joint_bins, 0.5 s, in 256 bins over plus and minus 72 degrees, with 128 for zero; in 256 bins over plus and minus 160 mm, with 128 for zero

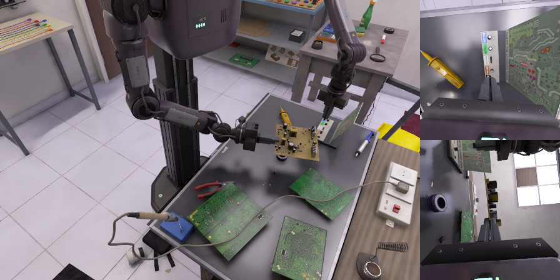R joints 0 5 -80 62 47 25 114, 346 154 135, 78 62 2, -2 -1 100, 2. L joints 70 75 -113 90 -48 -5 23, 363 460 116, 0 1 -100, 99 15 0, 3. Torso joints 811. Base. Camera 769 -493 847, -57 44 -70, 61 79 0

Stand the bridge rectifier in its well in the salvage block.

128 128 128 128 128 128 128 0 121 121 122 110 142 138 138 8 127 128 128 128
